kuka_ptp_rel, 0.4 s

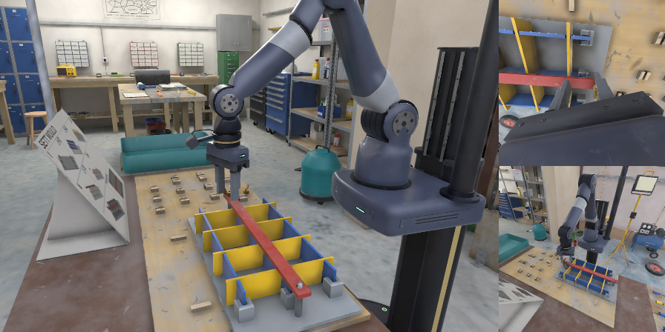R joints 0 39 92 0 50 154, 502 0 104, 0 0 -100, 43 -90 0, 46. Torso joints 531. Base. Camera 665 751 434, -26 -91 -32, -96 28 1

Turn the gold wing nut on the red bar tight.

PTP_REL {A1 1.83, A2 -3.14, A3 0.59, A4 0.00, A5 2.64, A6 -3.81}
GRIP(29.8)
